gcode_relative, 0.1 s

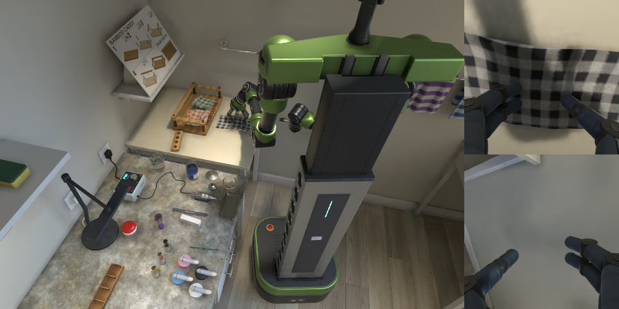R 433 22 123, 85 -23 -47, 45 -12 88, 59, tips 0 -39 145, 12 38 147, -12 37 146. L 539 334 24, -1 -2 -100, 21 98 -2, 49, tips 0 34 146, 12 -33 146, -12 -33 147. Base. Camera -855 403 1219, 68 -2 -73, -2 -100 0

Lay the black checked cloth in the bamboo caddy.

T1 G91 G1 X-0.1 Y-0.4 Z-0.4 A0.0 B0.0 C0.0 S59.3
T2 G91 G1 X0.2 Y0.0 Z-1.4 A0.0 B0.0 C0.0 S49.6
